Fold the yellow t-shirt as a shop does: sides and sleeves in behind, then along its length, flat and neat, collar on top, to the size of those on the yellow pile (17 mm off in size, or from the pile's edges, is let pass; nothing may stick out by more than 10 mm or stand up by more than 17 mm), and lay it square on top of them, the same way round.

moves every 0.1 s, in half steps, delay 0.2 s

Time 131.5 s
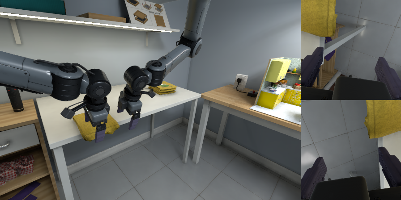C522 R475583392477593529442463572094e546504438 L448583370477593529558537428093e386503312

hold
hold
hold
hold
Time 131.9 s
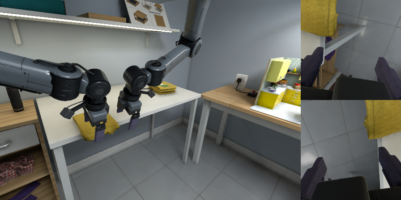C522 R474583392477593529442463573094e546504438 L447583370477593529558537428093e386503312

hold
Le505506495
hold
Le512510493
Le518514492
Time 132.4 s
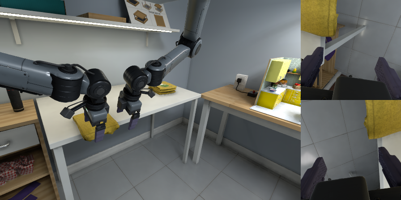C522 R474583392477593529442463572094e546505438 L448583370477593529558537428093e386503311

Le518514492
Le518514494
Le520514494
Le523516491
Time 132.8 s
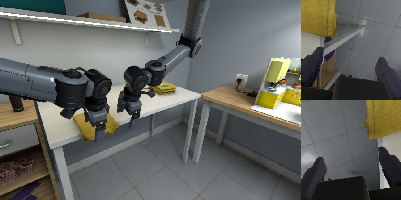C522 R475583392477593529442463572094e546505438 L447583370477593529558537428093e391507308

Le527518490
Le530518487
Le533518481
Le537520476
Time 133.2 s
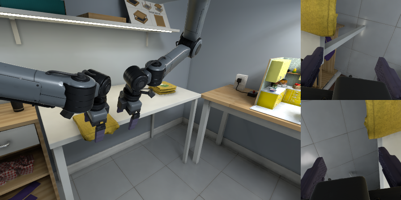C522 R475583392477593529442463572094e546504438 L448583370477593529559537428093e397511305

Le542520471
Le548518464
Le553518459
Le558516456
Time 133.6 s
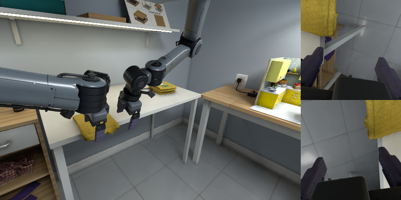C522 R475583392477593529442463572094e546504438 L448583370477593529559537428093e406515297

L500500500e562512455
Le566510454
Le570506455
Le574504456
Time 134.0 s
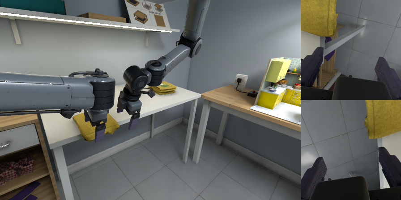C522 R475583392477593529442463573094e546504438 L448583370477593529559537428093e420518287

Le580500459
Le583496464
Le586490469
Le562492480
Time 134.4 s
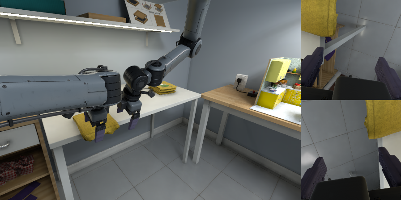C522 R475583392477593529442463573094e546505438 L447583370477593529559537428093e433518280

Re502508490
Re504512484
Re502512484
Re498512483
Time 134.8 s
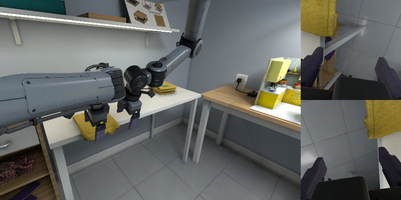C522 R475583392477593529442463573094e546505437 L447583370477593529558537428093e445517276

Re499514479
Re502516476
Re502516474
Re505516472
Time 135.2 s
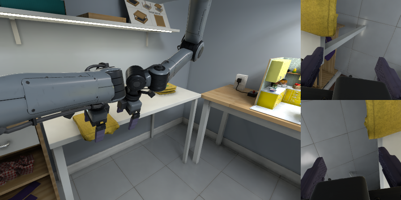C522 R475583392477593529442463573094e548509431 L447583370477593529558537428093e445517276

Re508518467
Re512520460
Re517520455
R498500500e520518449
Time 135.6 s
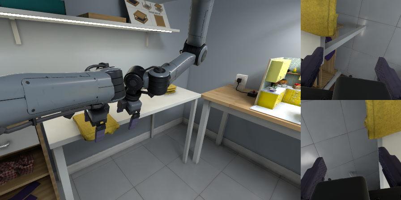C522 R475583392477593529442463573094e550513423 L447583370477593529558537428093e445517276

Re526518443
Re529516437
Re531514431
Re532512427
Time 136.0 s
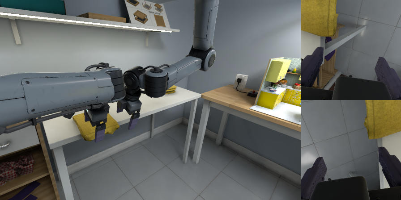C522 R474583392477593529442463573094e555516414 L447583370477593529558537428093e445517276

Re531508423
Re528504418
Re524500415
Re521496412
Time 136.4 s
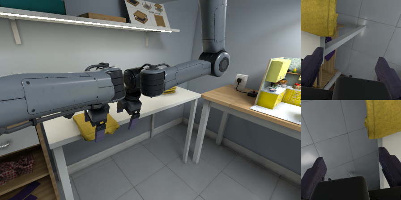C522 R474583392477593529442463573094e563519393 L448583370477593529558537428093e445517276

Re516492409
Re510488408
Re505484411 L500502500
R501504504507498506500e513484446 L501506504505500505500
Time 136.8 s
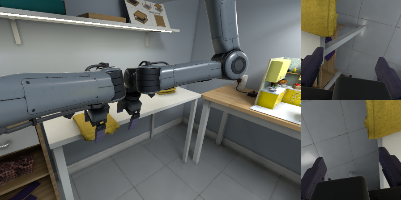C522 R474583392477593529442463573094e566518378 L448583370477593529558537428093e445517276

R500510510514498512500 L500510508512498511500
R499516512519500515500 L500516510517498514500
R494522509522500520500 L496522509522500518500
R490530508525500523500 L492530508526500521500
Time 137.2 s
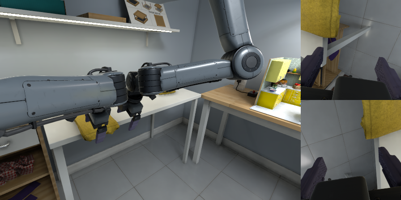C522 R475585393472589535443455569094e569515366 L448585371471589534557545431093e445517275

R491534510527500523500 L491534510527500523500
R488536514527498523500 L488536514527502523500
R486538515527498523500 L488538516528502521500
R486538517527500523500 L486540515530500522500
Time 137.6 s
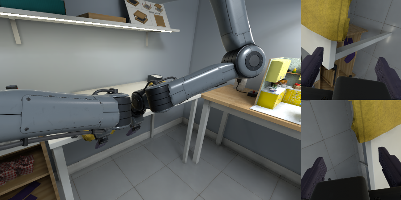C522 R472593396457573553454431556094e571515369 L445593374456573553546568443093e445517275

R486538517527500523500 L486538515529500523500
R486534517526500521500 L486534517525500523500
R486530517524500520500 L485530519524500520500
R488526518521500517500 L486526515521500517500
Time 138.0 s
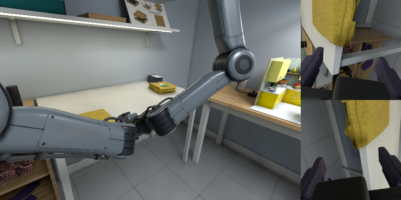C522 R470600399447554565466416542094e565517368 L443600377447554565534584458093e448518280

R488520514516500512500 L488520514516500512500
R491512510510500509500 L491512510510500509500
R494506507507500506500 L494508507507500506500
R497504503505500503500 L499504504503500503500
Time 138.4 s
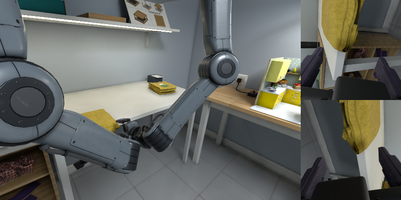C522 R467605403441537572476407529094e552520366 L440605381441537572524593472093e454521292

hold
hold
hold
R496504516498500500500 L482504506
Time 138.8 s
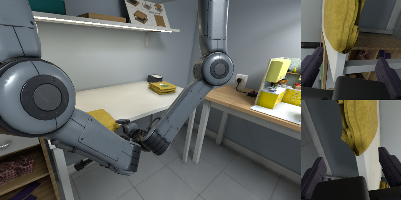C522 R466606403440534573479406526094e547520365 L439606381441534573522594474093e457521297

R488506532 L465506516
R475504543 L458504531500500502500
R467504543 L464504541
R465504545 L465504545
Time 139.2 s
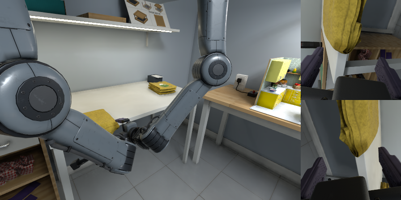C522 R463607409440534573479406527094e546521368 L433607385440534573521594474093e454522299

R462500546 L463502545
R465498541 L463498543
R471498536 L471496536
R479496526 L480496524
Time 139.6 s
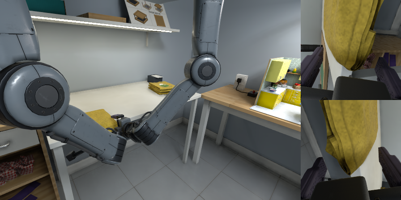C522 R456607418440534573479406527094e542522372 L426607394440534573521594474093e451523304

R486492515500500498493 L486494515500500500493
R495492505 L495492505
R500492500500500500485 L502490500500500500485
R506492493 L506492493
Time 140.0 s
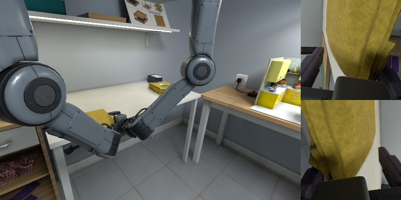C522 R452606423441535573478406527094e539523375 L422606399440534573521594473093e448523306

R509490490500500500477 L509492490500500500492
R509490490 L509490490
R508490492500500500492 L508490494500500500492
R506492493 L505490495
